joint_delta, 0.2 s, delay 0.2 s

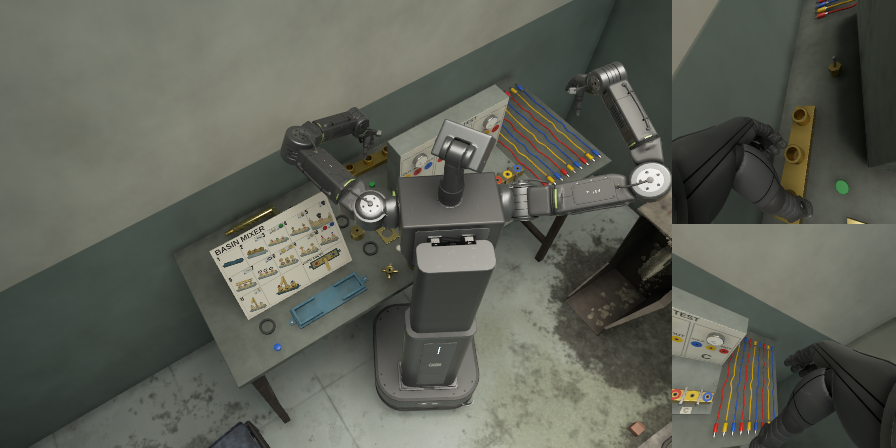R joints 32 117 -6 112 112 -71 18, 391 -412 488, 0 0 -100, 100 0 0, 81, tips 13 -10 103, 18 89 104, 3 90 105, -11 90 102, -24 88 86. L joints 103 47 -124 99 86 -47 38, 522 204 152, -33 2 -95, -91 28 32, 64, tips 12 -1 105, 17 -77 105, 3 -78 105, -11 -78 102, -23 -79 90. Torso joints 828. Base. Camera -735 220 1692, 52 6 -85, -2 -100 -8

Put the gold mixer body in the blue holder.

R499501502499501499499500 L499496505538350452795499t500499500i500500500m500500500r500500500l500500500 T499 B500500500
